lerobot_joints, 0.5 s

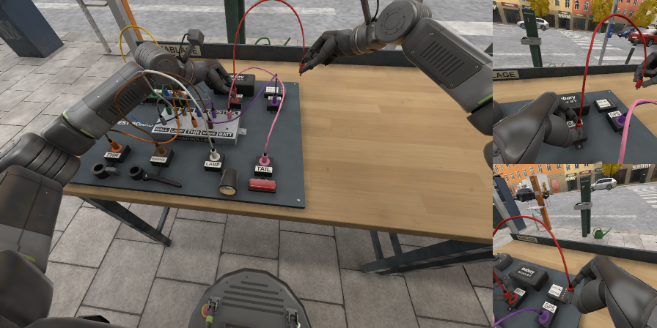R joints 98 30 -77 62 99 -49 37, 708 -81 129, -6 66 -74, 100 8 0, 1, tips 14 35 124, 16 58 126, 7 44 66, -10 42 58, -21 41 53. L joints 77 42 -58 87 72 -50 54, 656 125 71, 5 -66 -75, -100 -4 -4, 1, tips 14 -36 125, 16 -59 126, 6 -45 66, -10 -42 58, -21 -41 53. Torso joints 187. Base. Camera 151 10 418, 56 9 -82, 12 -99 -2
{"right_j1.pos": 97.5, "right_j2.pos": 29.9, "right_j3.pos": -77.0, "right_j4.pos": 62.2, "right_j5.pos": 98.9, "right_j6.pos": -48.7, "right_j7.pos": 36.5, "right_grip.pos": 1, "right_thumb_x.pos": 14.1, "right_thumb_y.pos": 34.9, "right_thumb_z.pos": 124.0, "right_index_x.pos": 16.0, "right_index_y.pos": 58.2, "right_index_z.pos": 125.6, "right_middle_x.pos": 6.8, "right_middle_y.pos": 44.1, "right_middle_z.pos": 65.6, "right_ring_x.pos": -10.1, "right_ring_y.pos": 42.1, "right_ring_z.pos": 58.5, "right_little_x.pos": -21.3, "right_little_y.pos": 40.8, "right_little_z.pos": 53.0, "left_j1.pos": 77.2, "left_j2.pos": 41.6, "left_j3.pos": -58.4, "left_j4.pos": 87.0, "left_j5.pos": 71.7, "left_j6.pos": -50.4, "left_j7.pos": 54.4, "left_grip.pos": 1, "left_thumb_x.pos": 13.7, "left_thumb_y.pos": -36.0, "left_thumb_z.pos": 124.6, "left_index_x.pos": 16.0, "left_index_y.pos": -59.2, "left_index_z.pos": 126.2, "left_middle_x.pos": 6.2, "left_middle_y.pos": -44.7, "left_middle_z.pos": 65.8, "left_ring_x.pos": -9.9, "left_ring_y.pos": -41.8, "left_ring_z.pos": 58.3, "left_little_x.pos": -21.3, "left_little_y.pos": -40.7, "left_little_z.pos": 53.1, "t1.pos": 186.9, "forward.pos": 0.0, "left.pos": 0.0, "turn_left.pos": 0.0}

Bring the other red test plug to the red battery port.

{"right_j1.pos": 97.5, "right_j2.pos": 29.8, "right_j3.pos": -76.9, "right_j4.pos": 62.1, "right_j5.pos": 98.9, "right_j6.pos": -48.8, "right_j7.pos": 36.4, "right_grip.pos": 0, "right_thumb_x.pos": 15.8, "right_thumb_y.pos": 42.2, "right_thumb_z.pos": 121.9, "right_index_x.pos": 16.8, "right_index_y.pos": 51.4, "right_index_z.pos": 123.6, "right_middle_x.pos": 6.8, "right_middle_y.pos": 44.1, "right_middle_z.pos": 65.7, "right_ring_x.pos": -10.2, "right_ring_y.pos": 42.0, "right_ring_z.pos": 58.4, "right_little_x.pos": -20.8, "right_little_y.pos": 40.9, "right_little_z.pos": 53.1, "left_j1.pos": 75.9, "left_j2.pos": 41.5, "left_j3.pos": -58.6, "left_j4.pos": 86.7, "left_j5.pos": 71.2, "left_j6.pos": -49.2, "left_j7.pos": 53.9, "left_grip.pos": 0, "left_thumb_x.pos": 15.6, "left_thumb_y.pos": -44.2, "left_thumb_z.pos": 122.4, "left_index_x.pos": 17.0, "left_index_y.pos": -51.6, "left_index_z.pos": 124.1, "left_middle_x.pos": 6.2, "left_middle_y.pos": -44.7, "left_middle_z.pos": 65.9, "left_ring_x.pos": -10.0, "left_ring_y.pos": -41.9, "left_ring_z.pos": 57.8, "left_little_x.pos": -20.9, "left_little_y.pos": -40.8, "left_little_z.pos": 52.7, "t1.pos": 186.9, "forward.pos": 0.0, "left.pos": 0.0, "turn_left.pos": 0.0}
